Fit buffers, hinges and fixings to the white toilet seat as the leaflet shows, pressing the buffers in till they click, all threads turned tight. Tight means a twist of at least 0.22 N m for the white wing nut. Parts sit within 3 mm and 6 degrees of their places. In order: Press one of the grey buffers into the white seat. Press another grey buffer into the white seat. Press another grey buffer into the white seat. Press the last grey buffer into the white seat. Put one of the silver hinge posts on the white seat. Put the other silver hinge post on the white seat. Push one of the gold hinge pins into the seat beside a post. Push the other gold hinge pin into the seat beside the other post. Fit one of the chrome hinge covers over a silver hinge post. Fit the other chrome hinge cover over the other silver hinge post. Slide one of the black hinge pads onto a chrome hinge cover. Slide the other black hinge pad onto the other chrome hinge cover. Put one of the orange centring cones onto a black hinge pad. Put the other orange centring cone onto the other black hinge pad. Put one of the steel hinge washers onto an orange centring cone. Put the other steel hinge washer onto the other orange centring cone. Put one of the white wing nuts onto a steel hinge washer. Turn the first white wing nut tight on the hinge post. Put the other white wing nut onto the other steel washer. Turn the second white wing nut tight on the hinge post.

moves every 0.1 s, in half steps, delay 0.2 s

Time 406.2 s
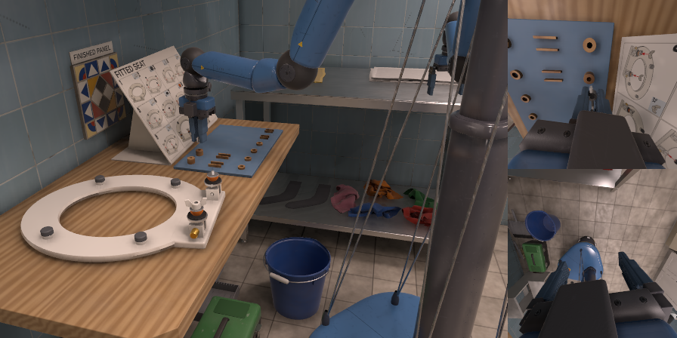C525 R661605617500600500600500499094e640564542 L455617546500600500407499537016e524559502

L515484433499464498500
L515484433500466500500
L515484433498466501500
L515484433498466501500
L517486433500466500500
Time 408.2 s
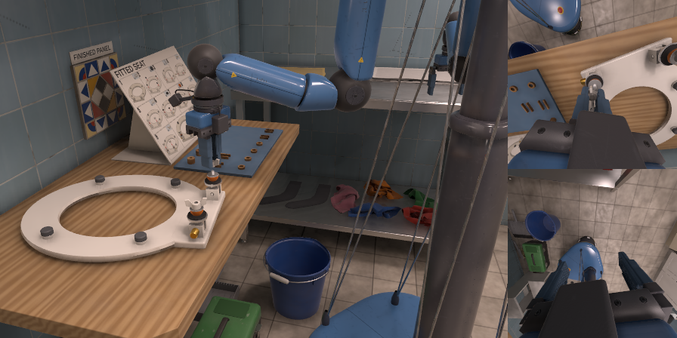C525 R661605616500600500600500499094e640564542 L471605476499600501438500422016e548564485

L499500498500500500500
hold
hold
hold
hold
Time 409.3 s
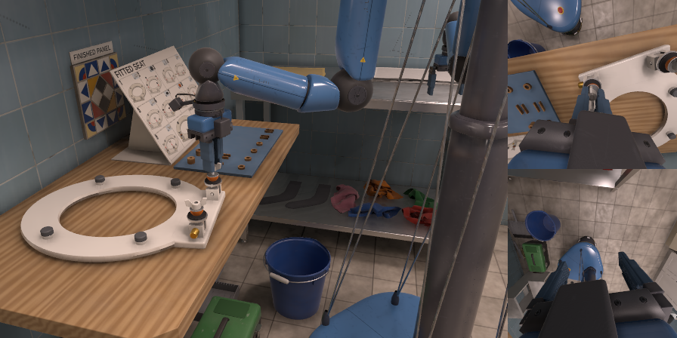C525 R661605617500600500600500499094e640564542 L471607475500600500439500421016e549564485

L500504500
L500502500
L500502500
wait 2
L499502498500544500500
L499502498500590500500
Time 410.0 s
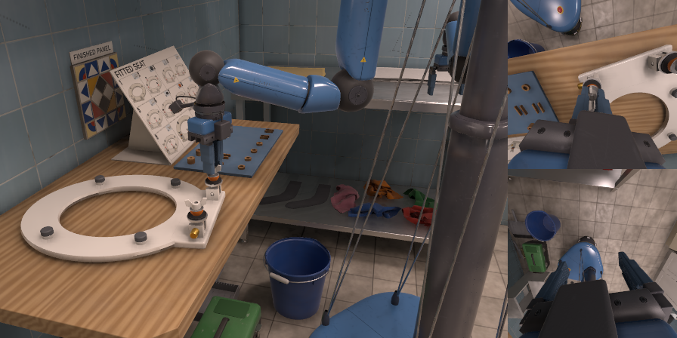C525 R661605617500600500600500499094e640564542 L471608475500600500435500424016e549564485

L500502500500606500500
L500502500500608500500
L500502500500608500500
L500502500500608500500
L501502502500606500500
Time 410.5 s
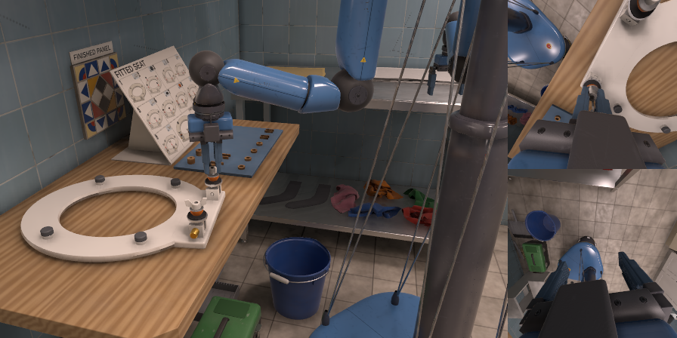C525 R661605616500600500600500499094e640564542 L471608475499600500400499504016e549564485

L503502501500606500500
L502502499499608498500
L502502499499608498500
L502502499500608500500
L502502499500608500500
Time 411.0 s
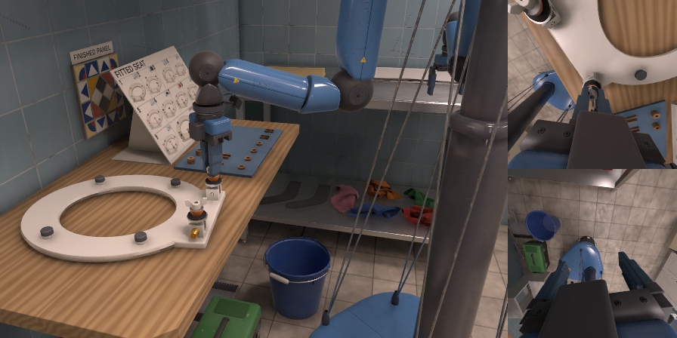C525 R661605617500600500600500499094e640564542 L471608475500600500451500587016e549564485

L502502499497608499500
L502502499497606499500
L502502499500606500500
L502502499500608500500
L502502499499608498500
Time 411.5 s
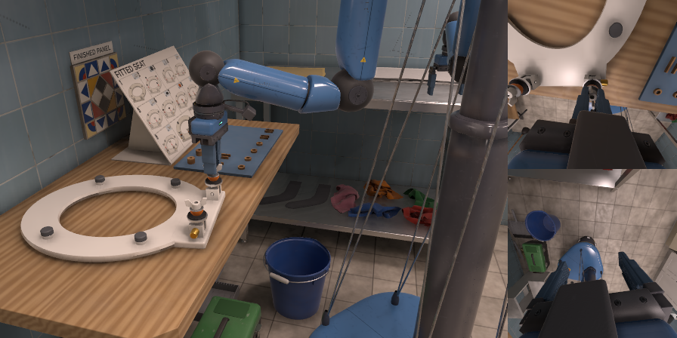C525 R661605617500600500600500499094e640564542 L471608475499600500549500587016e549564485

L502502499499606498500
L502502499500606500500
L502502499500608500500
L500502500500608500500
L499500498500606500500
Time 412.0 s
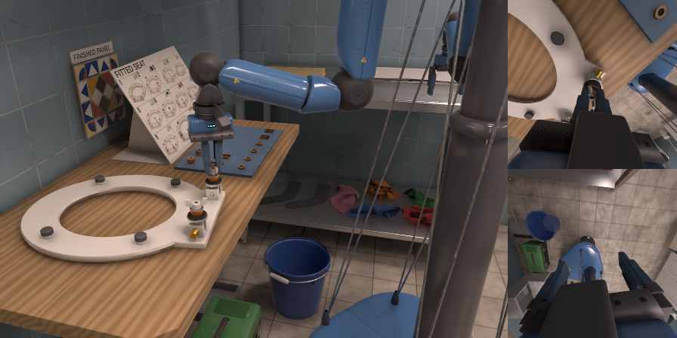C525 R661605617500600500600500499094e640564542 L471608475499600500600501502016e549564485

L499500498500606500500
L500500500498606501500
L500500500498606501500
L500500500500600500536
L499500498500562500500
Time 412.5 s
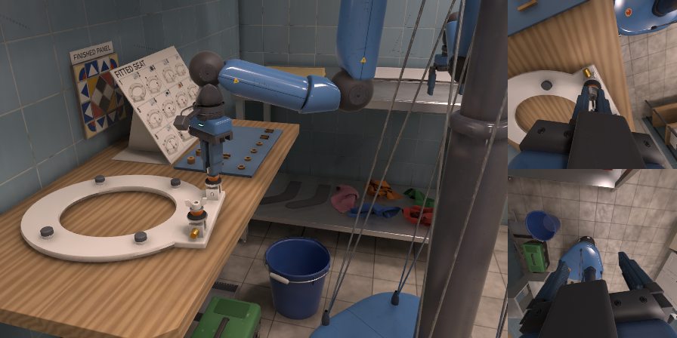C525 R661605617500600500600500499094e640564542 L471609475500600500546500411016e549564485

L500500500500520500500
hold
hold
hold
hold
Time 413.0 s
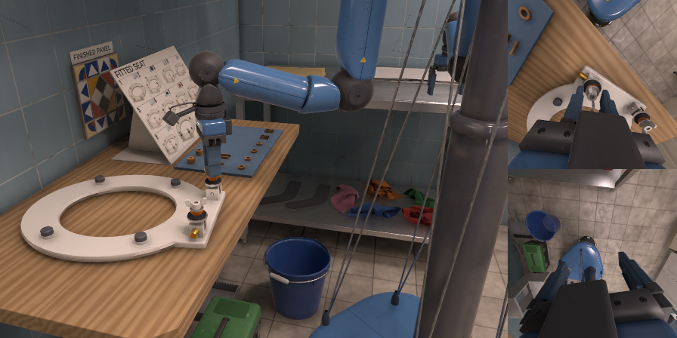C525 R661605617500600500600500499094e640564542 L471609475500600500529500404047e549564485

hold
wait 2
L500502500500488500500
L500504500500472500500
L502502499500440500500
L502500499500410500500
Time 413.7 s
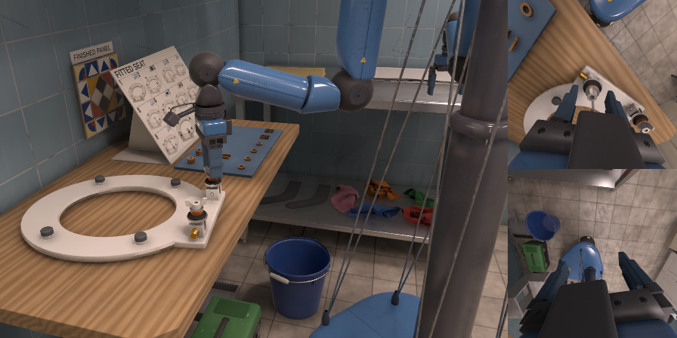C525 R661605617500600500600500499094e640564542 L471609475500600500539500408052e549564485

L500500500500398500500
L500500500500394500500
L500500500500394500500
L500500500500394500500
L500500500500396500500
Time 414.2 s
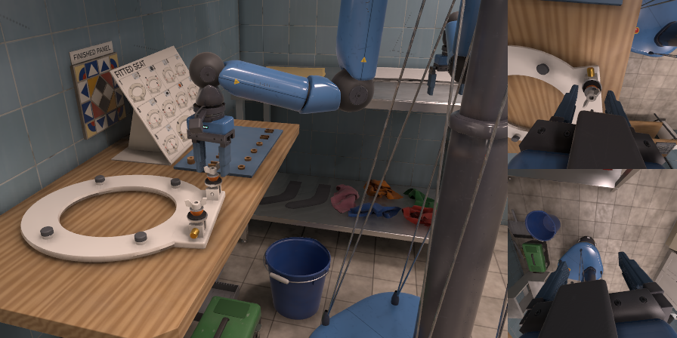C525 R661605617500600500600500499094e640564542 L471609475500600500598500479052e550564485

L499500498500396500500
L499500498500394500500
L500498500500394500500
L500498500502394499500
L500500500500394500500
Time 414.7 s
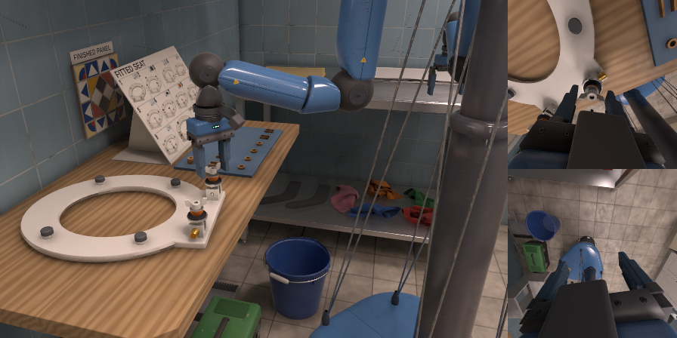C525 R661605617500600500600500499094e640564542 L471609475500600500570500572052e549564485

L500500500500396500500
L500500500500396500500
L500500500500394500500
L500500500500394500500
L500500500501394502500
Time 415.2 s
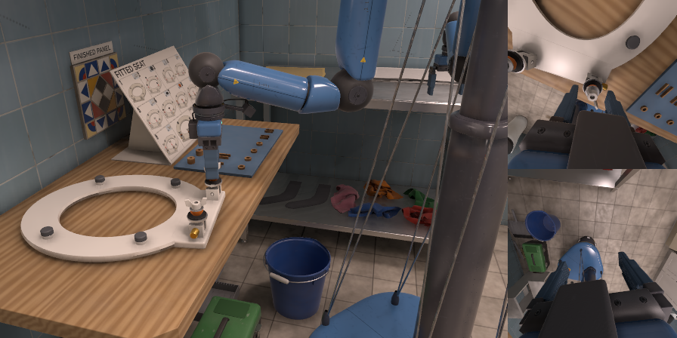C525 R661605617500600500600500499094e640564542 L471609475500600500466500594052e549564485

L500500500501394502500
L500498500500396500500
L500498500502396499500
L500500500500394500500
L500500500500394500500
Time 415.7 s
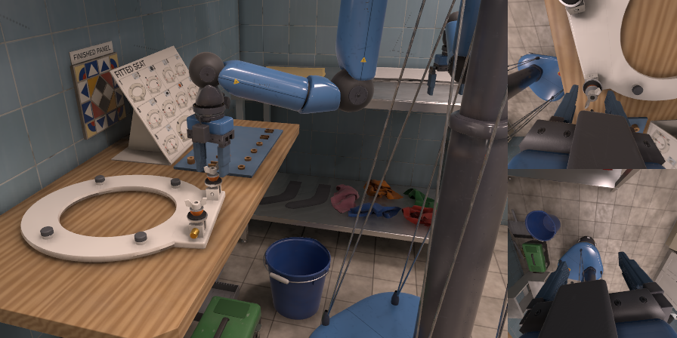C525 R661605617500600500600500499094e640564542 L471609475500600500405500531052e549564485

L500500500500394500500
L500500500500394500500
L500500500500396500500
L500500500500396500500
L500498500500394500500
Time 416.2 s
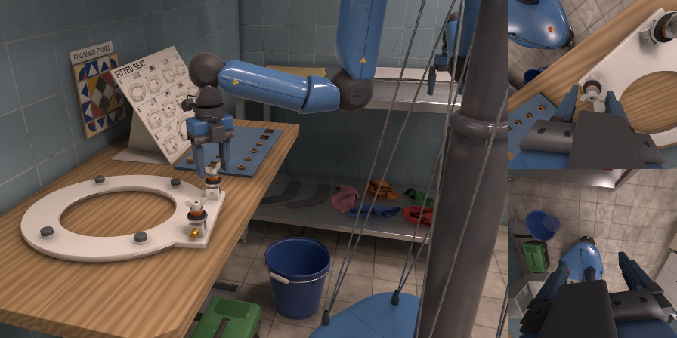C525 R661605617500600500600500499094e640564542 L471609475500600500424500435052e549564485

L500498500500402500500
L500500500501440502500
L502500499500480500500
hold
L500500500500500500460
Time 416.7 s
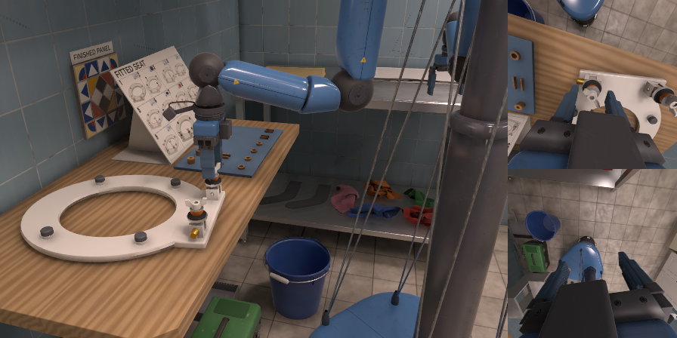C525 R661605617500600500600500499094e640564542 L471609475500600500482500402052e549564485

L500500500500500500460
L500500500500500500460
L500500500500500500460
L500500500500500500466
hold
hold
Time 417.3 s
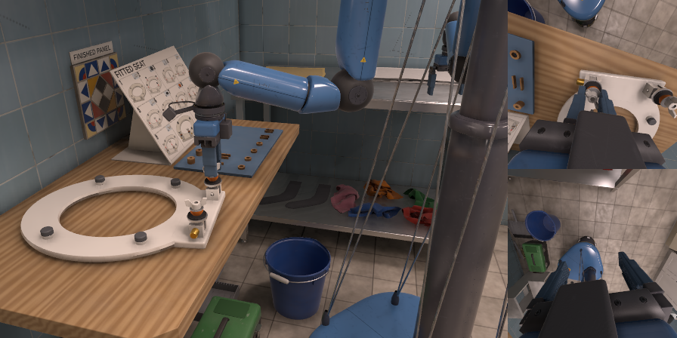C525 R661605617500600500600500499094e640564542 L471609475500600500482500402017e549564485

hold
L500500500500508500500
L500500500500546500500
L500500500500588500500
L500500500500604500500
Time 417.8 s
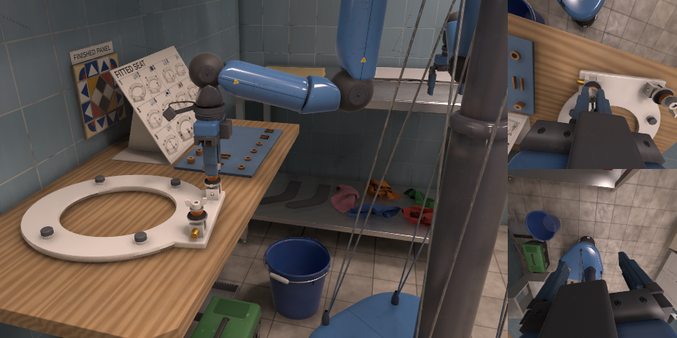C525 R661605617500600500600500499094e640564542 L471609475500600500475500403016e549564485

L500500500500606500500
L501500502500608500500
L501500502500608500500
L501500502500608500500
L501500502502608499500
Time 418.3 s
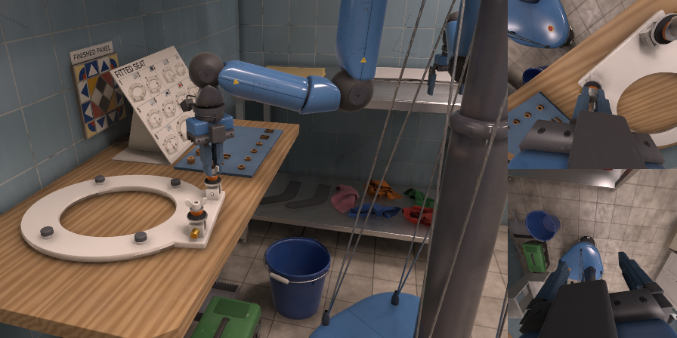C525 R661605616500600500600500499094e640564542 L471609475500600500402500479016e549564485

L501500502502608499500
L503500501500608500500
L503498501500608500500
L501500502499608498500
L501500502499606498500
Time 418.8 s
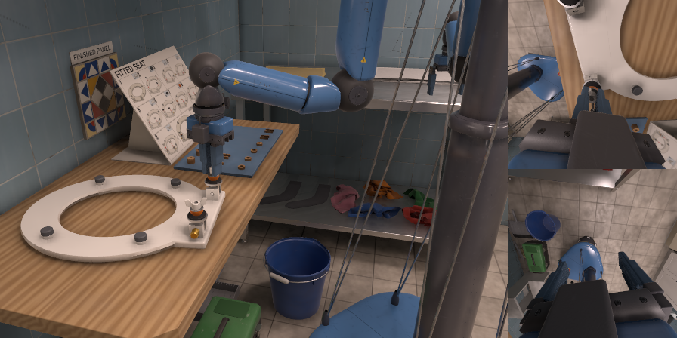C525 R661605616500600500600500499094e640564542 L471609475499600500425499566016e550564485

L503500501501606497500
L503498501502608499500
L503498501500608500500
L503498501499608498500
L502498499499608498500
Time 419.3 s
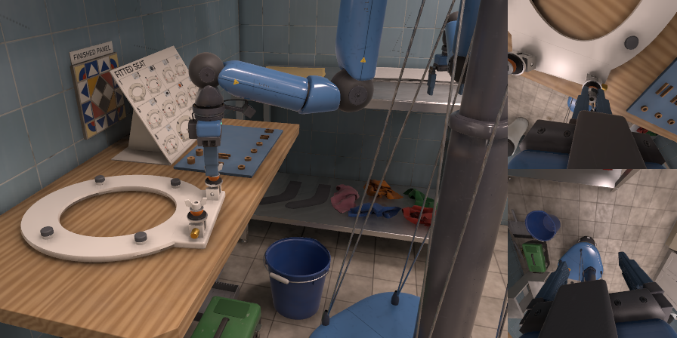C525 R661605616500600500600500499094e640564542 L471609475499600500518500598016e550564485

L504498499499608498500
L502498499500606500500
L502498499500608500500
L501498497498608501500
L501498497498608501500
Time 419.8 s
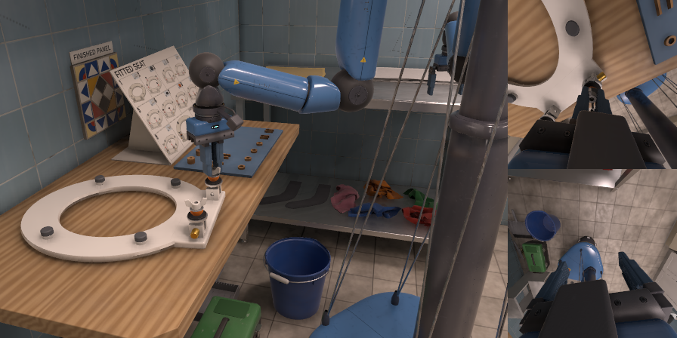C525 R661605617500600500600500499094e640564542 L471609476500600501594500534016e550564485

L499498498498606501500
L499498498498608501500
L499498498500608500500
L499498498500608500500
L499498498498600501536
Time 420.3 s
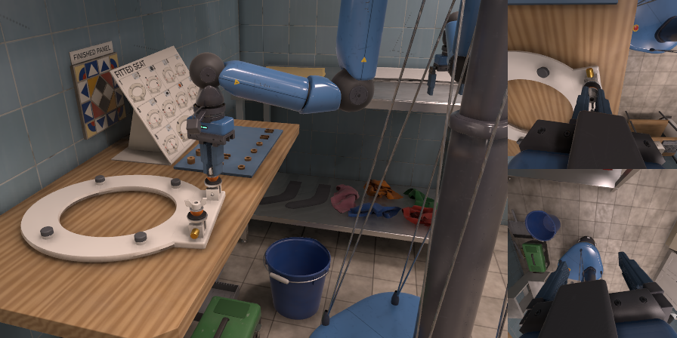C525 R661605617500600500600500499094e640564542 L471609476500600500577500436016e549564485

L500498500498562501500
hold
hold
L500500500500500500500
hold
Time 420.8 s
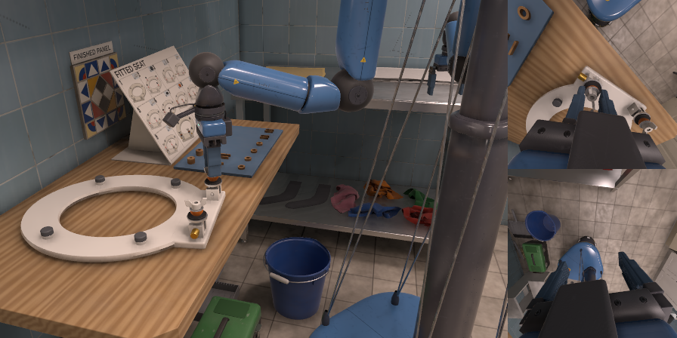C525 R661605617500600500600500499094e640564542 L471609475500600500529500404050e549564485

hold
hold
L500500500500454500500
L500500500500408500500
L500500500500394500500
L500500500500392500500
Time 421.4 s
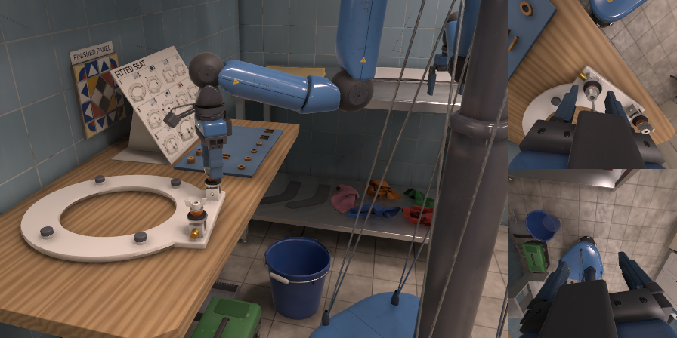C525 R661605617500600500600500499094e640564542 L471609475500600500552500414052e549564485

L500498500500392500500
L500498500500392500500
L500500500500392500500
L502500499500392500500
L502500499500392500500
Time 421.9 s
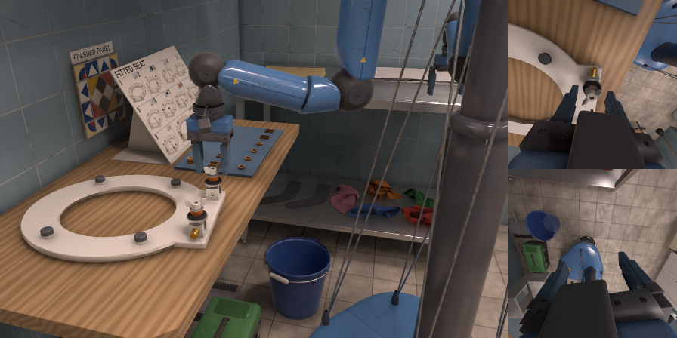C525 R661605617500600500600500499094e640564542 L471609476500600500600500501052e549564485

L499500498500392500500
L500500500500392500500
L500500500500392500500
L500500500500392500500
L500498500500392500500
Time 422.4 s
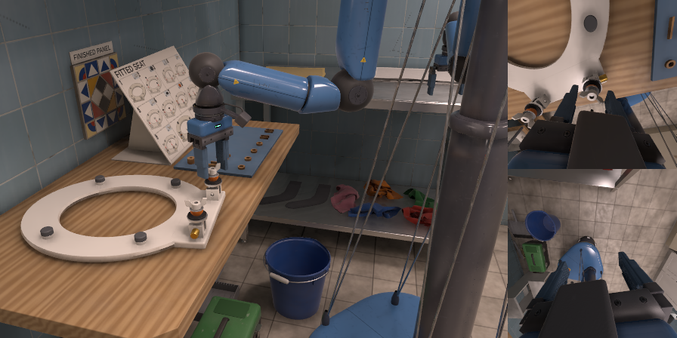C525 R661605617500600500600500499094e640564542 L471609475500600500550500587052e549564485

L500498500500392500500
L500500500501392502500
L500500500501392502500
L500500500502392499500
L500500500502394499500
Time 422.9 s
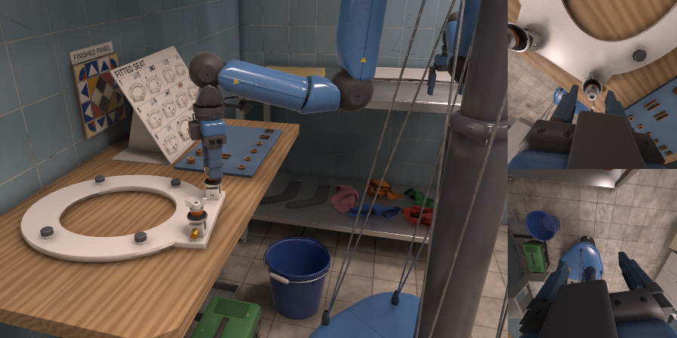C525 R661605617500600500600500499094e640564542 L471609475500600500450500586052e550564485

L500500500500394500500
L500498500500392500500
L500498500500392500500
L500500500500392500500
L500500500500392500500
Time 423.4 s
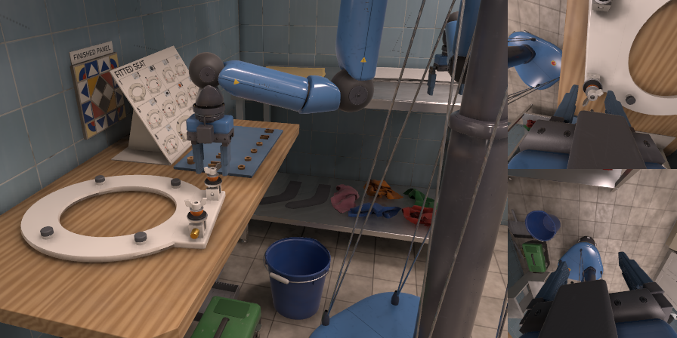C525 R661605617500600500600500499094e640564542 L471609475500600500400500501052e549564485

L500500500500392500500
L500500500500392500500
L500500500500392500500
L500500500500400500500
L500498500500438500500
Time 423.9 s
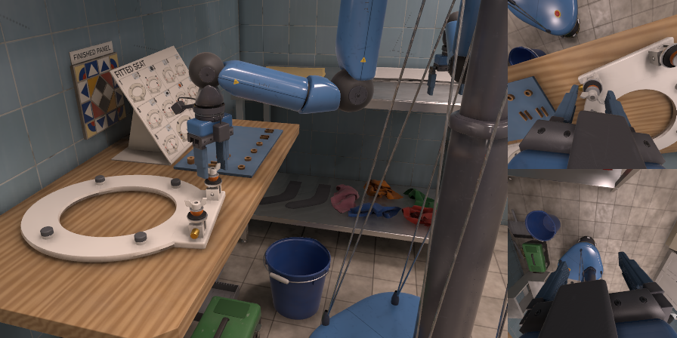C525 R661605617500600500600500499094e640564542 L471609475500600500449500414052e549564485

hold
hold
L500500500500500500460
L500500500500500500460
L500500500500500500460
hold
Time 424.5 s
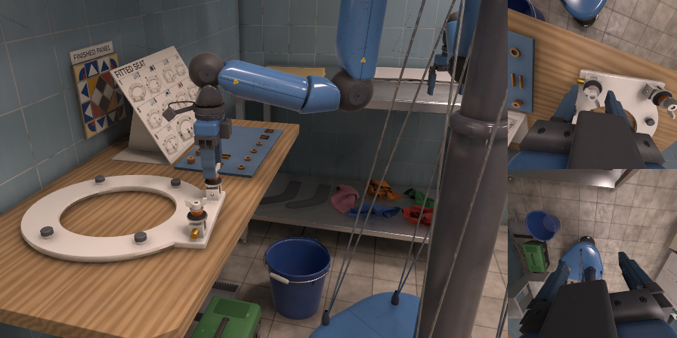C525 R661605617500600500600500499094e640564542 L471609475500600500485500401052e549564485

L500500500500500500460
L502500499500500500465
hold
L500500500
hold
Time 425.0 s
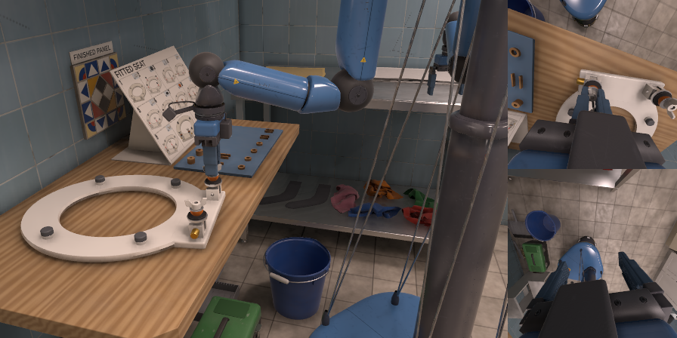C525 R661605616500600500600500499094e640564542 L471609475500600500485500401016e549564485

hold
L500500500500508500500
L500500500500546500500
L500500500500588500500
L500500500500604500500
L500500500500608500500
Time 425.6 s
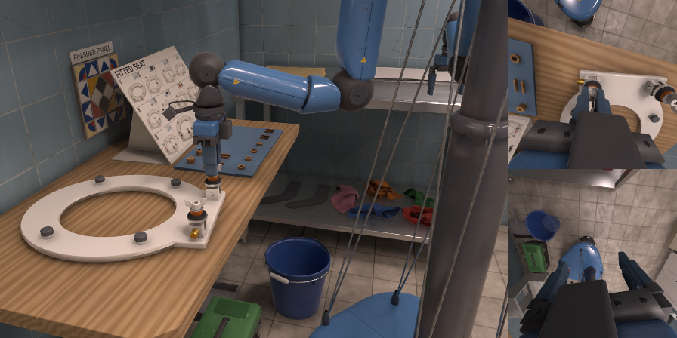C525 R661605616500600500600500499094e640564542 L471609475500600500461500408016e549564485

L500500500500608500500
L500500500500608500500
L500500500500608500500
L501500502500608500500
L501500502500608500500
